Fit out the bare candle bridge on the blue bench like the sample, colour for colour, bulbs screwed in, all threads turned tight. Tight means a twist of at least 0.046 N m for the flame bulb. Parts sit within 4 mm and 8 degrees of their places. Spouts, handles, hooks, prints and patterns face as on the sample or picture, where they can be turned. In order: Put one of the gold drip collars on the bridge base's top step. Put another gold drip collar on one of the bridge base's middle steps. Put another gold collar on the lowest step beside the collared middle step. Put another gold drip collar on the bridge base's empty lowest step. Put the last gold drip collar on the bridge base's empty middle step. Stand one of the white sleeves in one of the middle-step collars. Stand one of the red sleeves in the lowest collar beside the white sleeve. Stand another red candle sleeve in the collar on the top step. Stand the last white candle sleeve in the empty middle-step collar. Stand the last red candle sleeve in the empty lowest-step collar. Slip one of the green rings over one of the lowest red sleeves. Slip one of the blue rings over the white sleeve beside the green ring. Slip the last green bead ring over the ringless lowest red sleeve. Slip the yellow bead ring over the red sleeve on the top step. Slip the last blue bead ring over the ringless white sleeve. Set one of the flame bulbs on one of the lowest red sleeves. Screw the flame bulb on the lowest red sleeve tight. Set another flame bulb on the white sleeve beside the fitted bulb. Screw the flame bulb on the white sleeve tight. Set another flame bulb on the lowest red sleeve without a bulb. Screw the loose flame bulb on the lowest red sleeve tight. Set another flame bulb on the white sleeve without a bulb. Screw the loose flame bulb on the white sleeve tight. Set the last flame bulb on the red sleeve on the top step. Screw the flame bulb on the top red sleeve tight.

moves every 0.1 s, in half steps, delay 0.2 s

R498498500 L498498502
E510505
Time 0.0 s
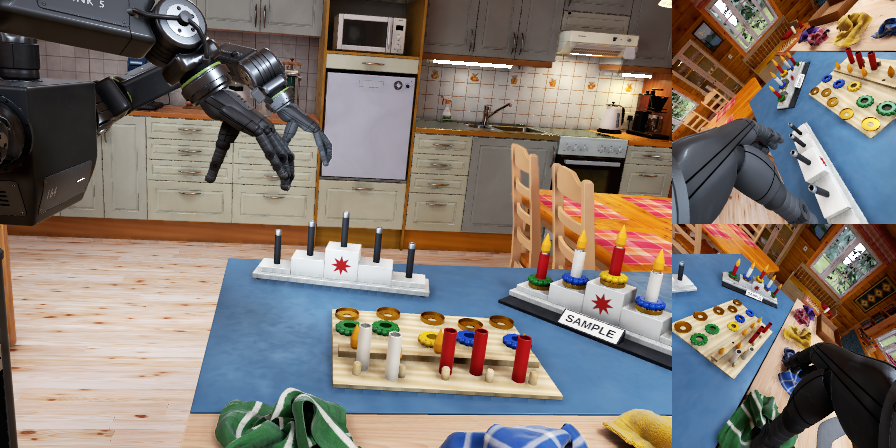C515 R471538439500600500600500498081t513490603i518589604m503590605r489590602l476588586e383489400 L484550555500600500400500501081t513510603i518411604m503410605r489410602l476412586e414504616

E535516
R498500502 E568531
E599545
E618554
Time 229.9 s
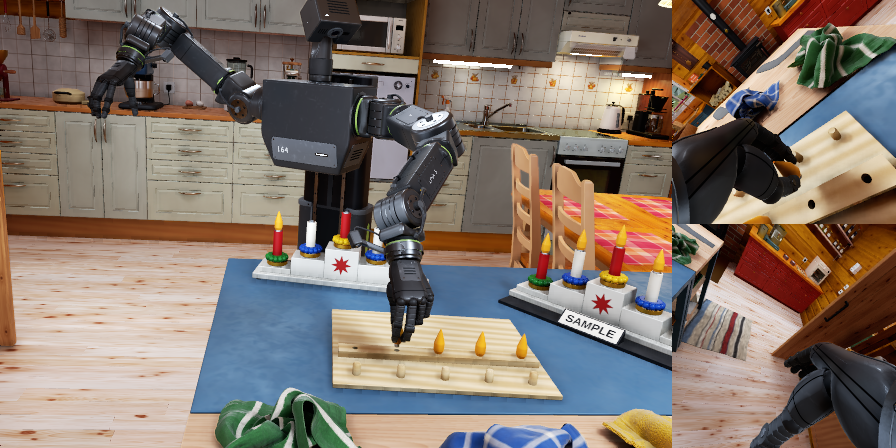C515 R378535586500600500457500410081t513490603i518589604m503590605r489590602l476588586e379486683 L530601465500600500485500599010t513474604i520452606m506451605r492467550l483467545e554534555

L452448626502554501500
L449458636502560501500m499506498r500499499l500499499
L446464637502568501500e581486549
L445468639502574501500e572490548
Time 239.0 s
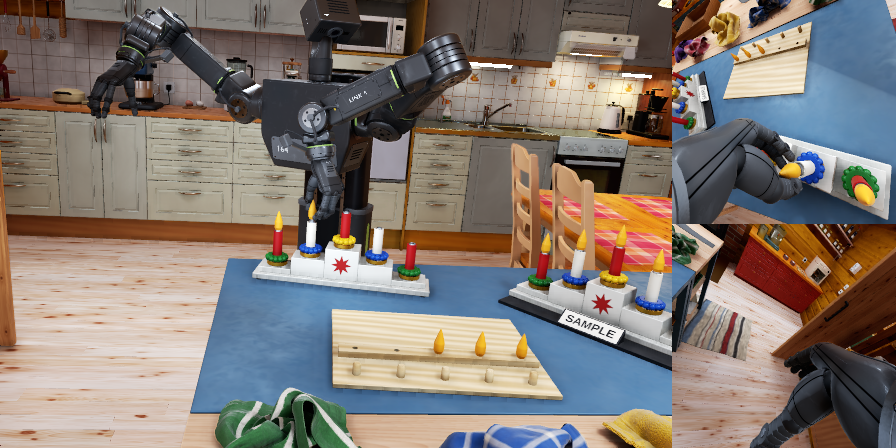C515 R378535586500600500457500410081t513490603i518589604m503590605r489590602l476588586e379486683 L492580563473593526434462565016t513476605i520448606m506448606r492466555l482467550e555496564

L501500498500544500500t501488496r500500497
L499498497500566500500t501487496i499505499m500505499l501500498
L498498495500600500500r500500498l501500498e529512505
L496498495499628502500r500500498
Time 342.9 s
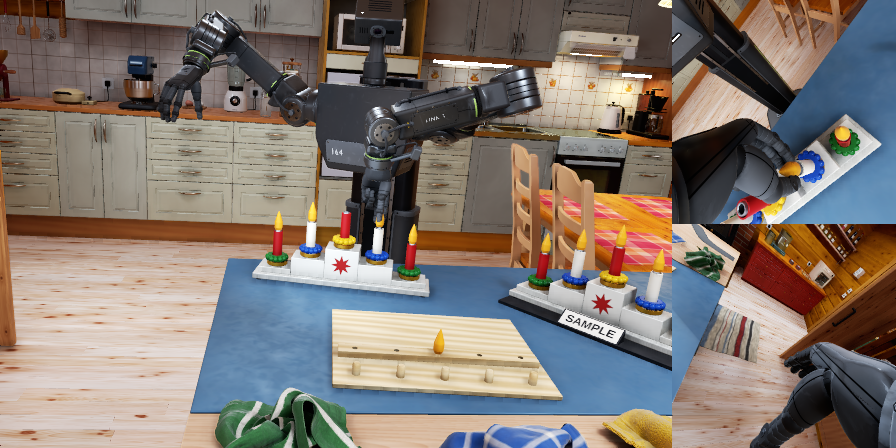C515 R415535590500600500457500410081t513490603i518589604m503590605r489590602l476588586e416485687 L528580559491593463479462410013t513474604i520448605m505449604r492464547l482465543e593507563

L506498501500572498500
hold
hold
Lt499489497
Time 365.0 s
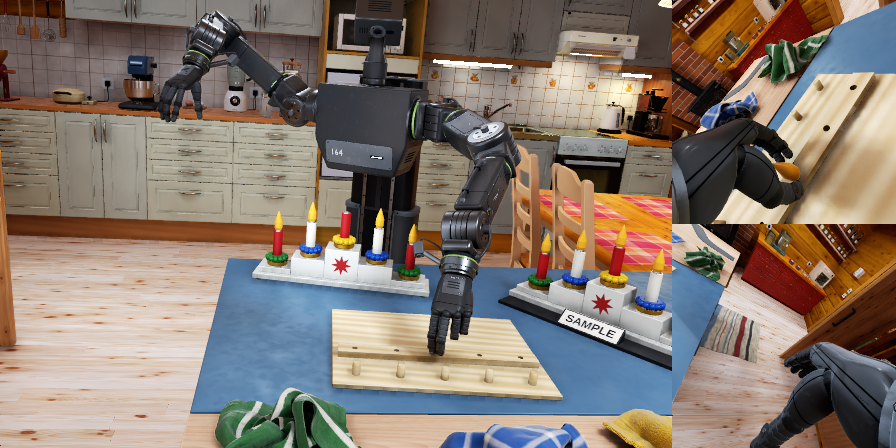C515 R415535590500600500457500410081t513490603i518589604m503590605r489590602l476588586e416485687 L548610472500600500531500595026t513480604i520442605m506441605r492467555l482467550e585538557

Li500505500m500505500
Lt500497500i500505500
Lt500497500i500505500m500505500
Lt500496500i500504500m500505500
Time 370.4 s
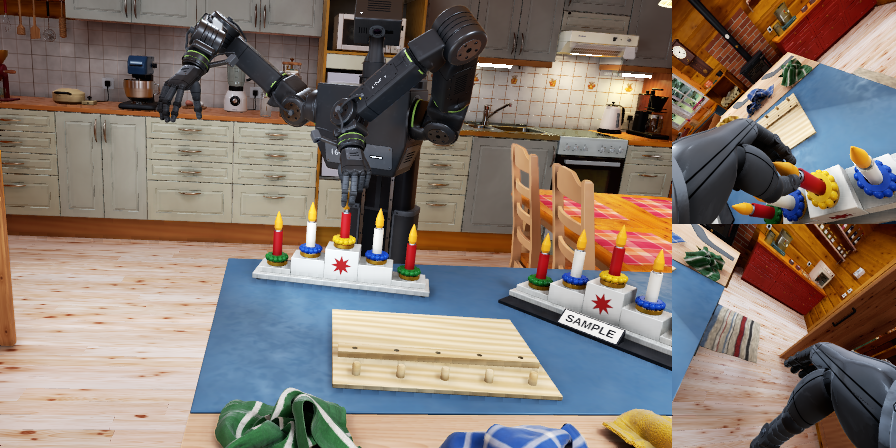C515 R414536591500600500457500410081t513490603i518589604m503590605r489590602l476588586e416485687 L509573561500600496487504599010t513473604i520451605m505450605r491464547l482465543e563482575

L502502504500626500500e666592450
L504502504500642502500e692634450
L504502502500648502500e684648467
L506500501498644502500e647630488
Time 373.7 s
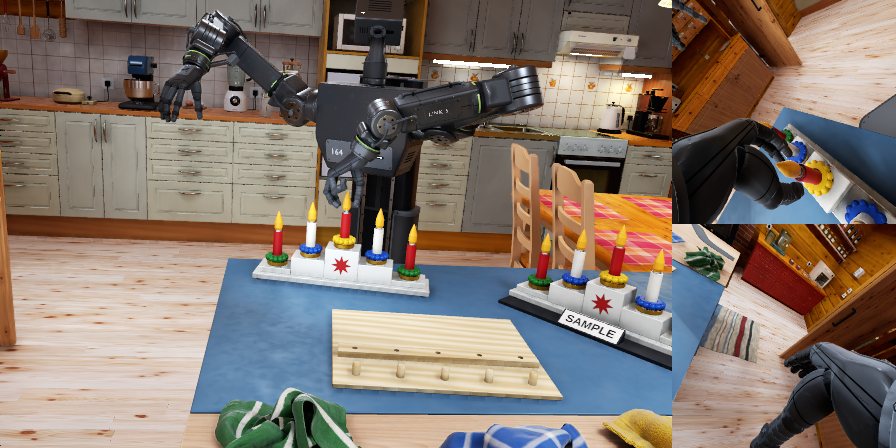C515 R415535591500600500457500410081t513490603i518589604m503590605r489590602l476588586e416485687 L509573560517598498597483485030t513482604i520439605m505440605r491466551l482467547e594504565

L501498492510340479500r500500502
L503498492513340483500e444474501
L507498493515340487500r500500501l501500501e450482500
L510500497511340493500e452480502
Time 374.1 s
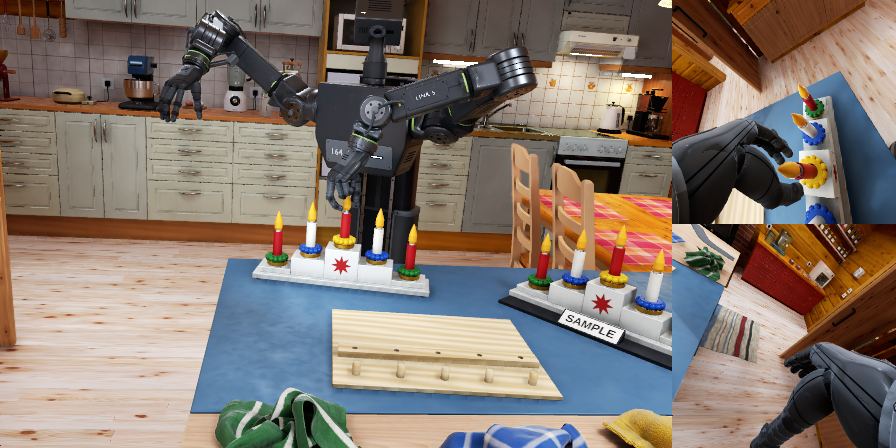C515 R415535590500600500457500410081t513490603i518589604m503590605r489590602l476588586e416485687 L509573560523595521573469561030t512482604i520440606m505440605r491466554l482467548e587497566

L512500499506340496500e453472508
L512500503502340498500l500500501e447460516
L512498505500344498500e447462518
L511498507498360498500e453468516
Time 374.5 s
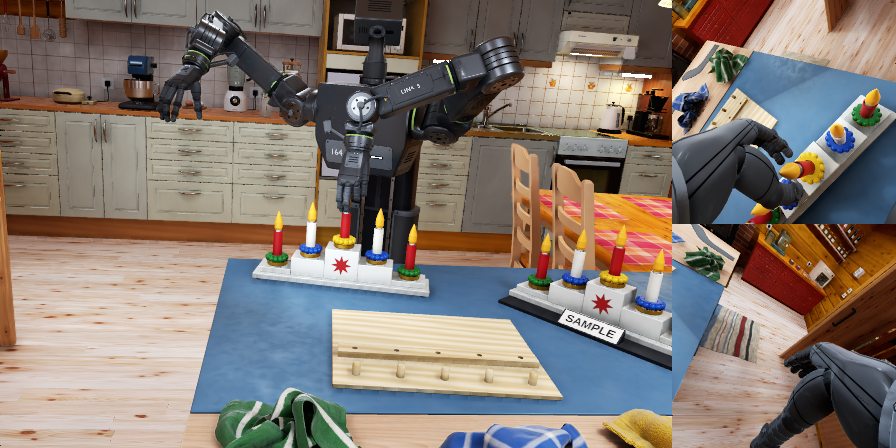C515 R415535590500600500457500410081t513490603i518589604m503590605r489590602l476588586e416485687 L510573560501593538502462593030t512482604i520440606m505440605r491466555l482467549e580493567

L508498505498386498500l500501500e461478511
L506498503498424500500
L504498502500458500500
hold
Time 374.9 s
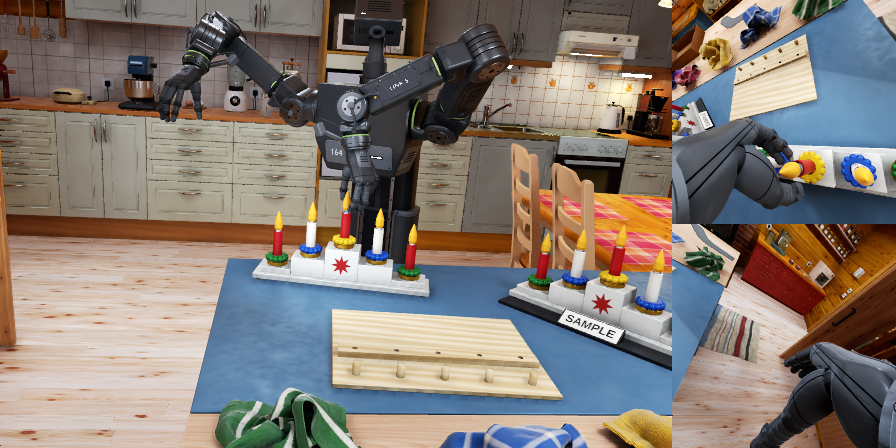C515 R414535591500600500457500410081t513490603i518589604m503590605r489590602l476588586e416485687 L510573561478593530444463574030t512482604i520440606m505440605r491466555l482467550e575490569

hold
hold
hold
L502500502500506500500t500497500i500504500m500503500
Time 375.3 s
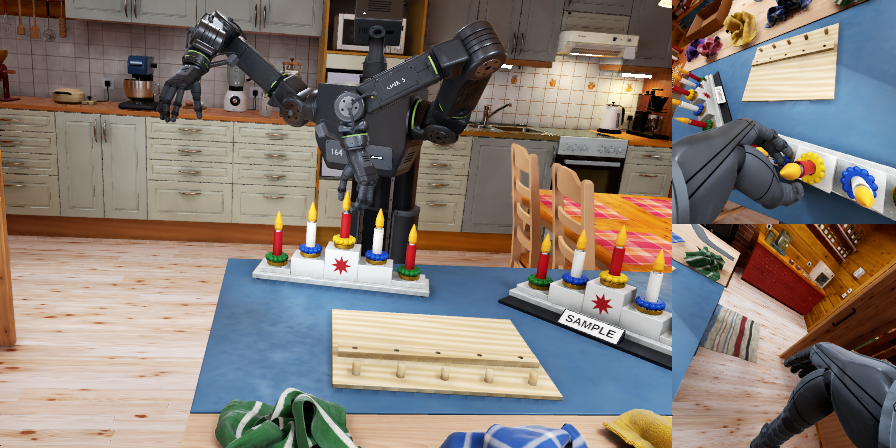C515 R415535591500600500457500410081t513490603i518589604m503590605r489590602l476588586e416485687 L510572561473593525432463563030t512482604i520440606m505440605r491466555l482468550e573489570

L502500502500512500500t500492500i500509500m500508500
L502500502500516500500t500488500i500512500m500512500
L502498500500520500500i500506500m500505500
L502498500500522500500t500502500i499505500m500505500
L502500500500526500500t501497498i499504498m500501499
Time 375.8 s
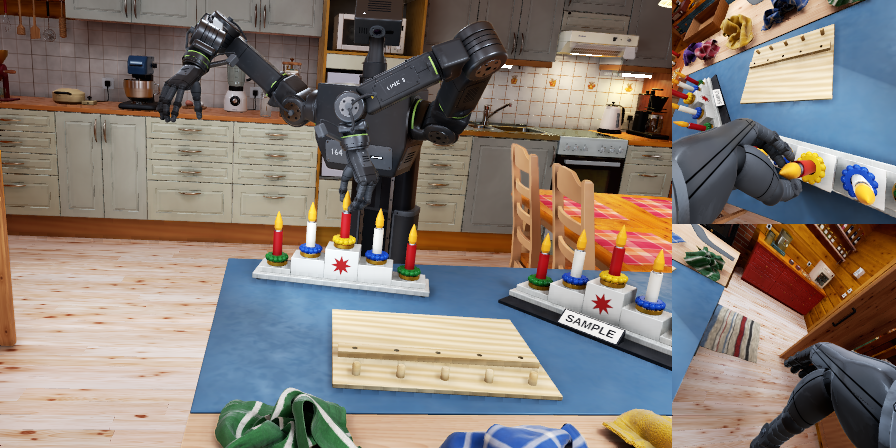C515 R415535591500600500457500410081t513490603i518589604m503590605r489590602l476588586e416485687 L510573561474593527434463566018t512477605i520447606m505446605r491466555l482468550e574489569

L500500498500544502500t501491497i498506498m500503498r500500498l501499499
L498500498500566502500t501486496i499507497m500504498l501499498
L496498498500596502500t501490498i499505499m500502499r500500498e527516492
L494498499500622500500m500503499r500500498l501500498
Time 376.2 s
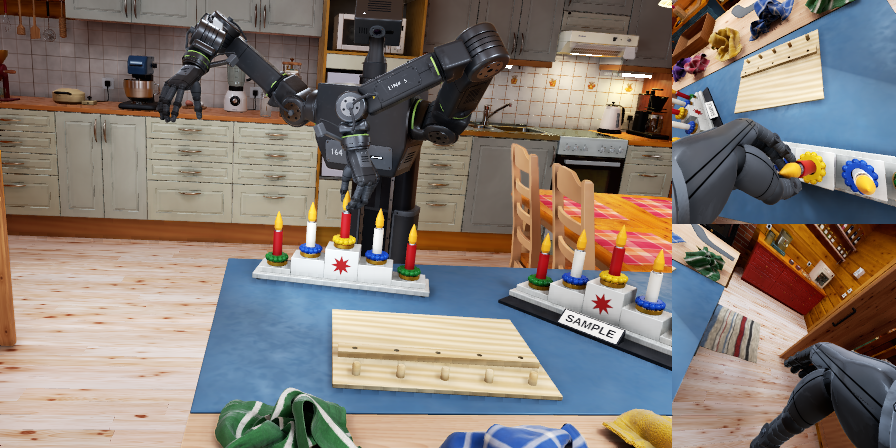C515 R415535590500600500457500410081t513490603i518589604m503590605r489590602l476588586e416485687 L510573560478593530445463574014t513476604i520449606m505450605r491466555l482467550e575490569

L492498499498638500500r500500498l500500498
L492500499498646500500t501490497i499507497r500500498e539532487
L492500501500648502500t501489497m500505498r500500498l500500498e535536485
L492500503500650502500t502488496i499508497r500500498e531538485
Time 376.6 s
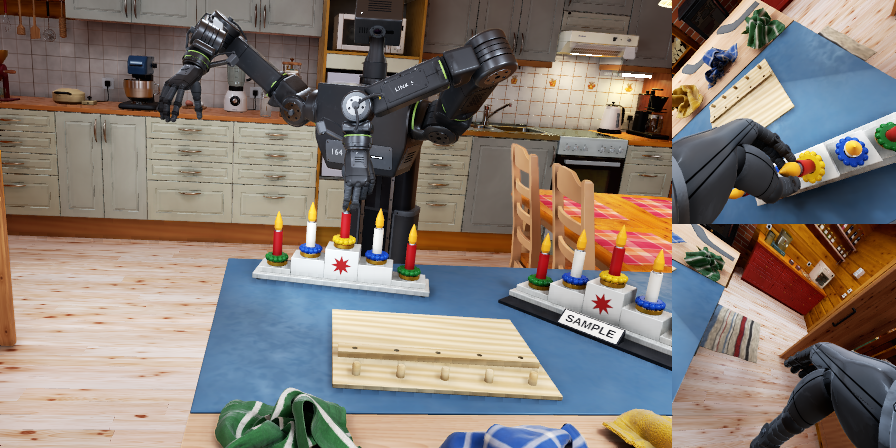C515 R415535590500600500457500410081t513490603i518589604m503590605r489590602l476588586e416485687 L510573560502593538503462593014t512475604i520448606m505449605r491466552l482467547e581494567

L492498505500650502500t502487496m499505498r500500498l500499498e525542484
L493498509500650502500i498507498r500499498e519546482
L495498508498650502500r500499498l500499498e510546481
L495498510500650502500e500548480
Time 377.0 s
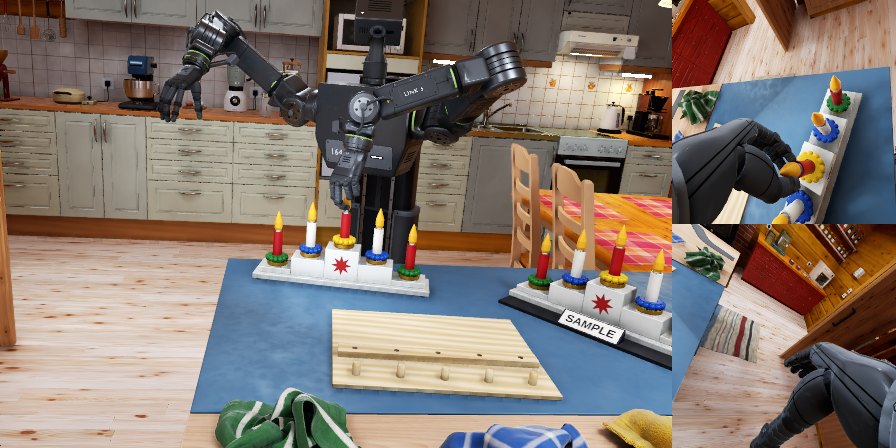C515 R415535590500600500457500410081t513490603i518589604m503590605r489590602l476588586e416485687 L509573560526592528562462568013t512475604i521449605m505450605r492466550l482466545e585498565

L497498510500652502500e494546480
L499500512500652500500r500499499l500499499e486544481
L501500512500652502500e483540483
L503498512500650502500e475538484
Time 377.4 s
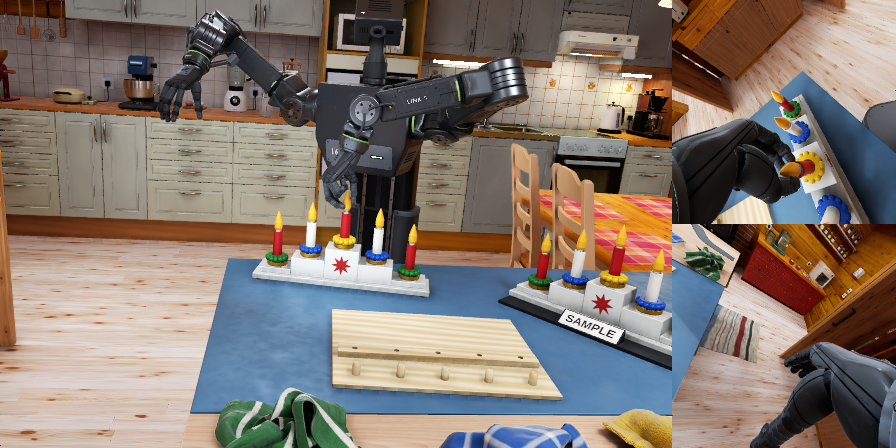C515 R415535590500600500457500410081t513490603i518589604m503590605r489590602l476588586e416485687 L509573560538593501593462503013t512475604i520449606m504450605r492465548l482466543e586505562

L505498512500650500500e469514491
L507498511500652500500e460478501
L509500509500652500500e453452510
L511500507500652500500e451438518
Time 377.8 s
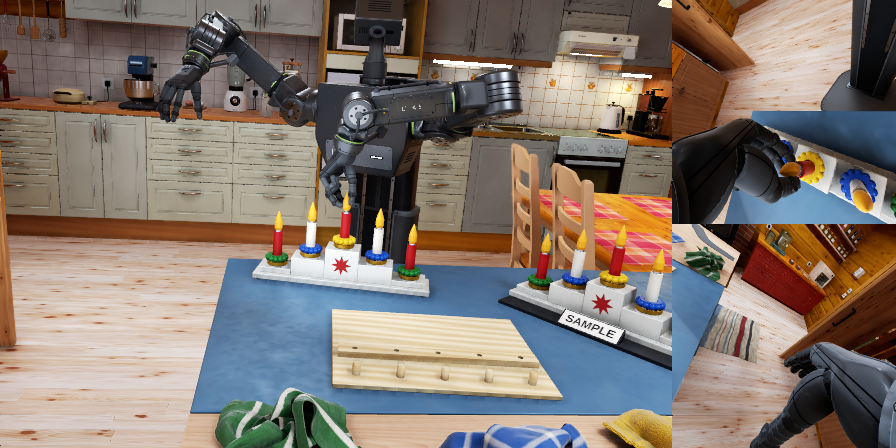C515 R415535590500600500457500410081t513490603i518589604m503590605r489590602l476588586e416485687 L509573561524593471559463429013t512475604i520449606m504451605r492464547l481465543e582510560

L512498505500650500500e452440520
L512498503500646500500e456442524
L510498501500630500500e463456519
L510498501500608500500e469460519
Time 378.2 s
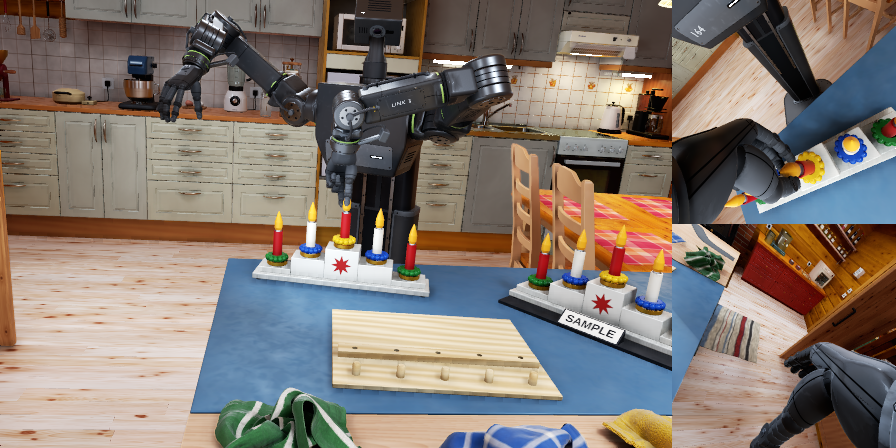C515 R415535591500600500457500410081t513490603i518589604m503590605r489590602l476588586e416485687 L509573562495593463489462408013t513475604i520449606m504451604r492464547l481465543e575501563

L508498501500572498500e477472514
Lt500487496e485482509
hold
L502498502500506500500
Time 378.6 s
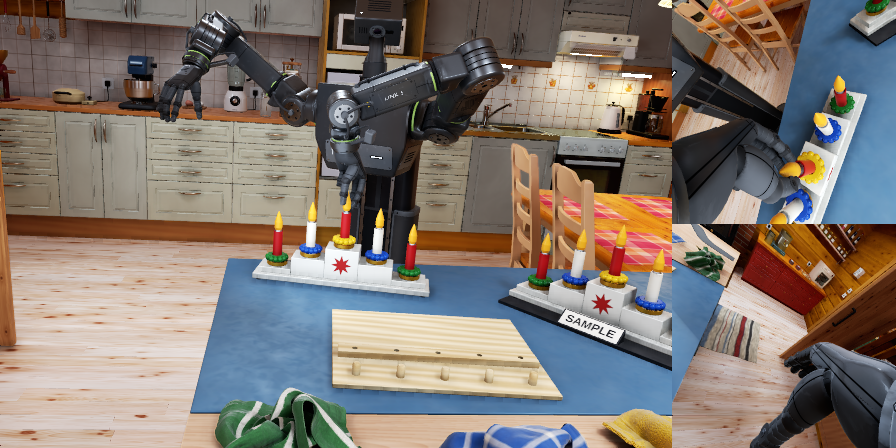C515 R415535590500600500457500410081t513490603i518589604m503590605r489590602l476588586e416485687 L510573562477593470445463425013t513475604i520449606m504451604r492464547l481465543e572496565

hold
hold
hold
L502498502498494500500t500490497i499506498m500503498
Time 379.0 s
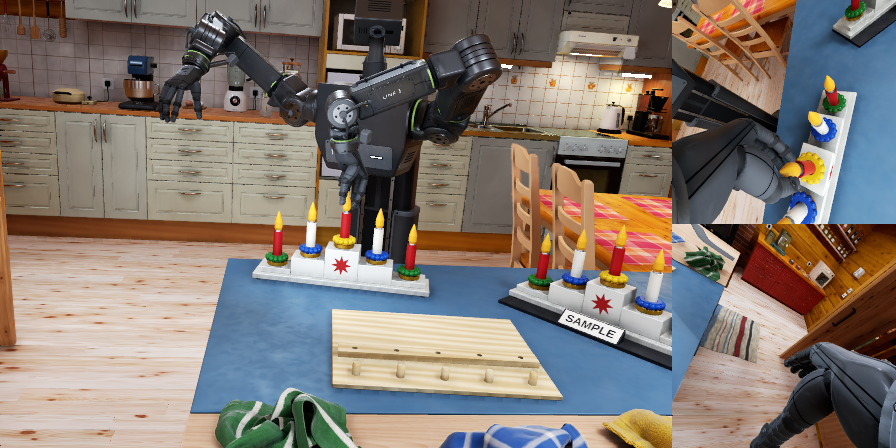C515 R415535590500600500457500410081t513490603i518589604m503590605r489590602l476588586e416485687 L510573562476593472439463430012t512475604i520449606m504451604r492464547l481465543e571495565

L502498504498486500500t500497499i500502499m500501499
L500498504500476500500t500501500i500499500m500499500
L500498504500464502500t500501500
L498498502500442502500t500502500i500498500m500497500e500494504
L496500502500420500500t500502500i500497500m500497500
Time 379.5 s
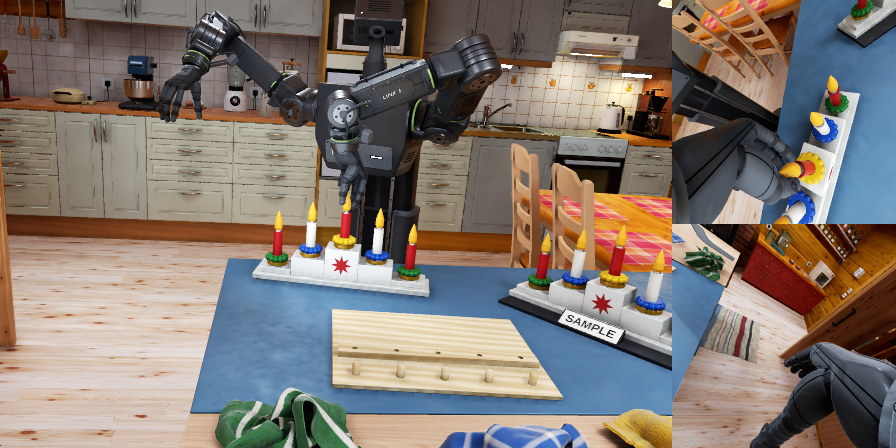C515 R415535590500600500457500410081t513490603i518589604m503590605r489590602l476588586e416485687 L510573562478593470445463425015t512476604i520448606m504451604r492464547l481465543e571495565

L494500502500394500500t501505500i500493500m500492501r500501501l500501501
L494498501500374500500t501505500i500493500m500492501r500501504l501502502e523516492
L494498499500362500500t501503500r500501503l501502505e537530485
L494498497500356502500m501496500l500501503e545538482
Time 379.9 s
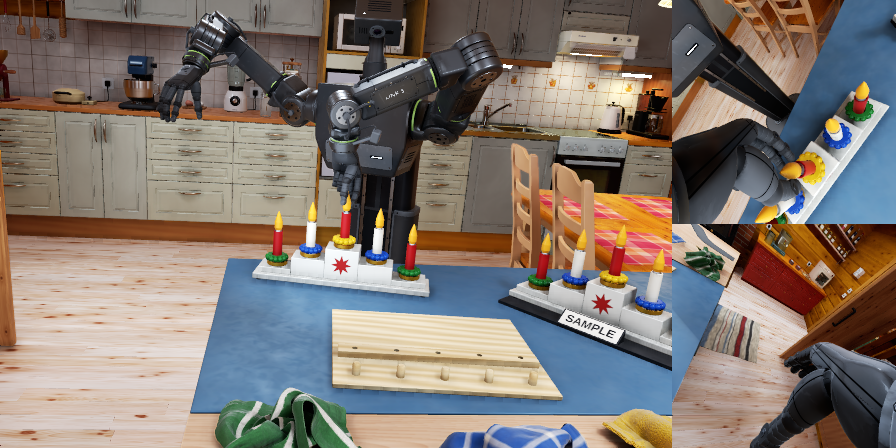C515 R414535591500600500457500410081t513490603i518589604m503590605r489590602l476588586e416485687 L509573562493593463482463409023t512480604i520443606m504445605r492465548l481465543e572494566

L494500497500352502500r500502503
L496500494500352502500r500502503l500500501e534508499
L496498494500352500500e530500503
L497498492500352500500r500500502e532504501
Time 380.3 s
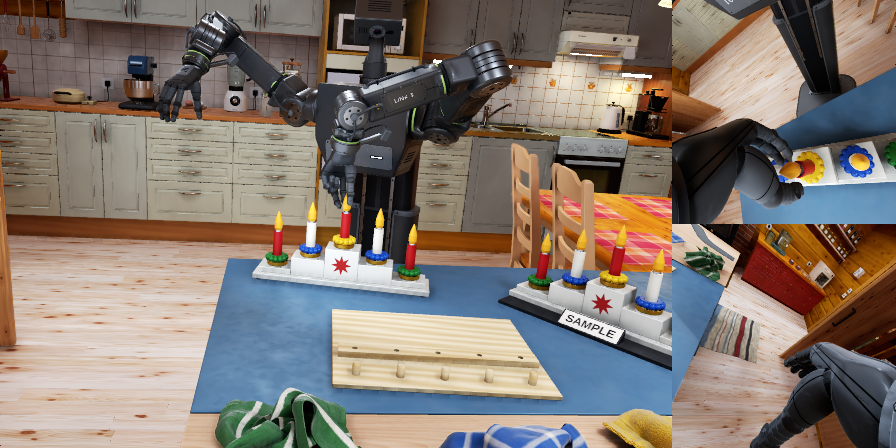C515 R415535590500600500457500410081t513490603i518589604m503590605r489590602l476588586e416485687 L509573561517593467542462417030t513482604i520440606m505440605r492466551l482467546e577498564

L499498492500352502500l500500501e526500504
L501498492500350502500l500500501e526502502
L503498492500350502500r500499501l500500501e520502502
L505498494500350502500l500500501e514500503
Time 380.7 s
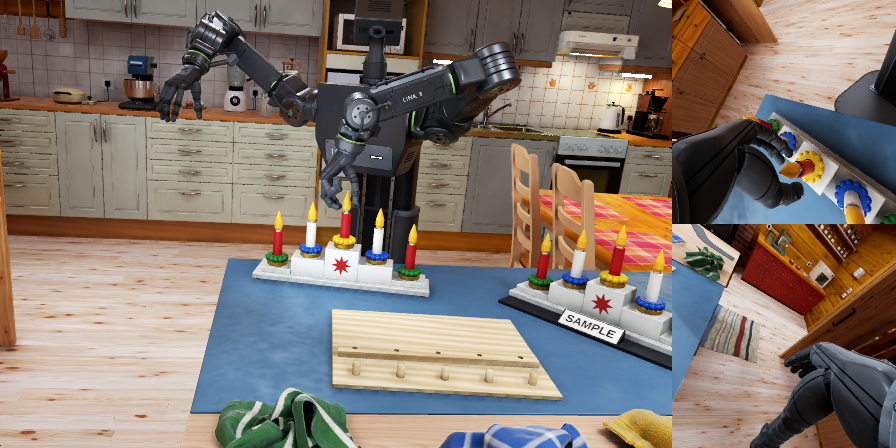C515 R415535591500600500457500410081t513490603i518589604m503590605r489590602l476588586e416485687 L509573560537592492590462481030t513482604i520440606m505440605r492467554l482467548e583498565

L505498494500352502500l500500501
L508498495498352502500e495486506
L508498495498352500500l501500501e488494501
L510500497498350500500e480490502
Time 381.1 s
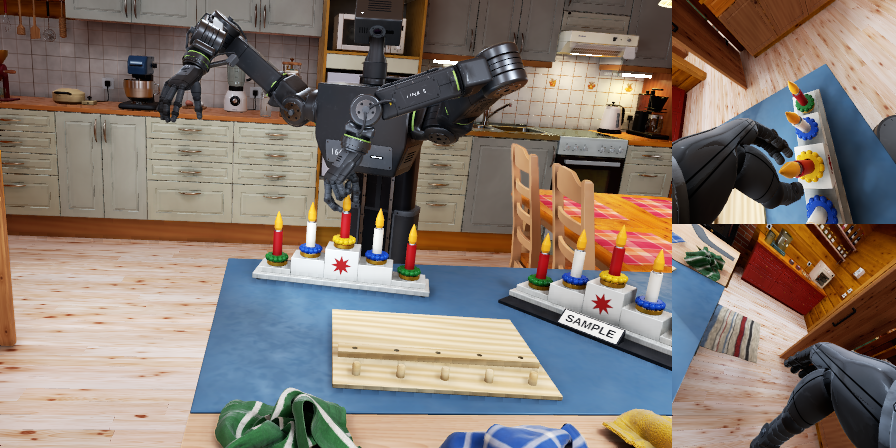C515 R415535590500600500457500410081t513490603i518589604m503590605r489590602l476588586e416485687 L509573560533592518581462544030t513482604i520440606m505440605r492466555l482467549e585498565

L510500499498350500500e472482504
L512500501498350500500e465472509
L512498503498350500500e453462518
L510498505498354500500e451462518
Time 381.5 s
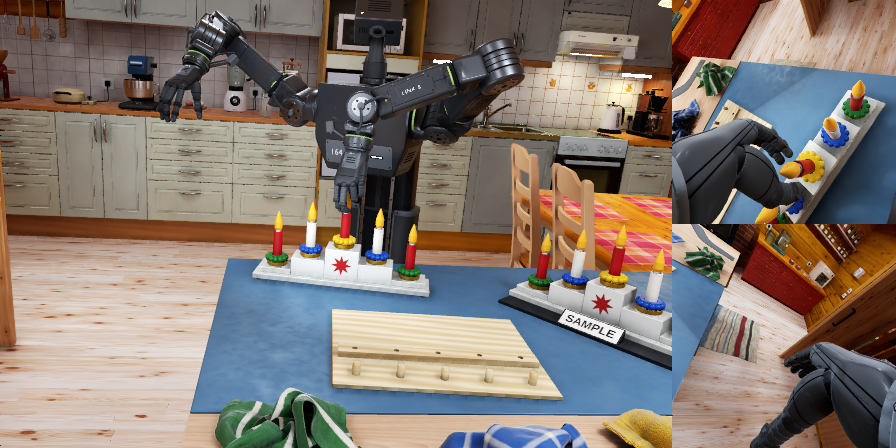C515 R415535590500600500457500410081t513490603i518589604m503590605r489590602l476588586e416485687 L510573560507593537517462591030t513482604i520440606m505440605r492466555l482467550e581495566

L508498505498368500500e455470516
L506498505498390500500e463480511
L506500503500426500500
L504498502500458500500
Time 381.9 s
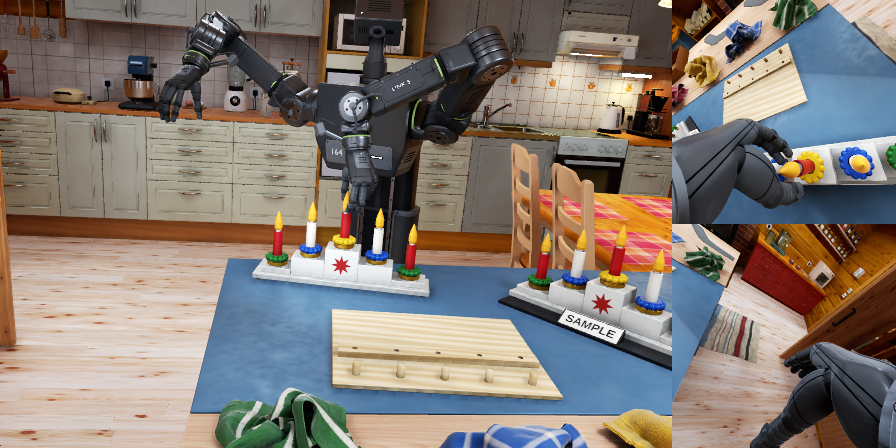C515 R415535591500600500457500410081t513490603i518589604m503590605r489590602l476588586e416485687 L510573561482593533456462581030t513482604i520440606m505440605r492466555l482467550e576490569

L504498502
hold
hold
hold
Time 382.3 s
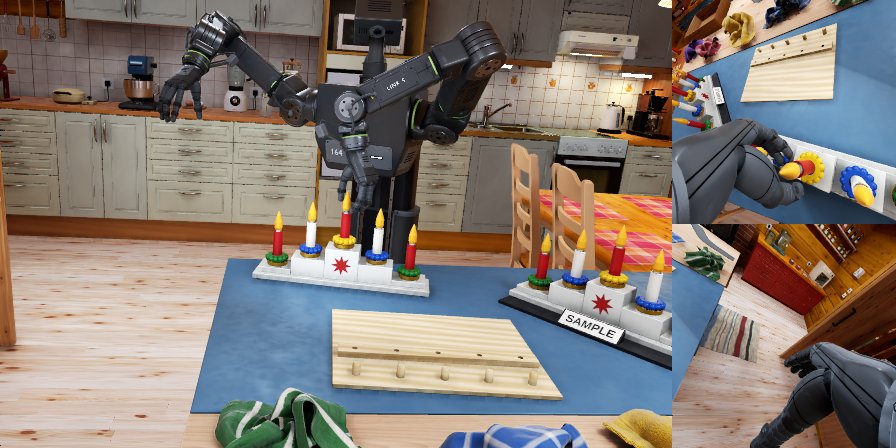C515 R415535590500600500457500410081t513490603i518589604m503590605r489590602l476588586e416485687 L510573561472593525432463563030t513482604i520440606m505440605r492466555l482467550e573489569

L502500502500506500500t500497500i500504500m500502500
L502500500500512500500t500492500i500509500m500508500
L502500500500518500500t500488500i500512500m500512500
L502498500500520500500t500497500i499502500m500501500
